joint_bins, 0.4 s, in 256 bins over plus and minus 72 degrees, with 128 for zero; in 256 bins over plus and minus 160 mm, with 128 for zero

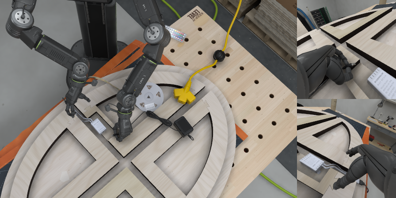R joints 98 6 -117 83 -123 70 -41, 615 21 105, 25 28 -93, 75 -66 0, 81, tips 12 -10 103, 20 89 104, 5 90 105, -8 34 55, -18 32 50. L joints 90 28 -121 63 63 -29 99, 717 188 45, 19 -40 -90, -89 -46 2, 2, tips 15 -26 91, 17 -44 91, 5 -37 56, -8 -34 51, -17 -33 46. Torso joints 811. Camera 1196 257 1643, -39 4 -92, -5 100 6

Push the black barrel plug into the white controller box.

128 128 128 128 128 128 128 255 128 128 128 128 128 128 128 128 128 128 128 128 128 128 128 128 128 128 128 128 128 128 0 128 128 128 128 129 128 128 127 126 128 127 126 128 127 128 128
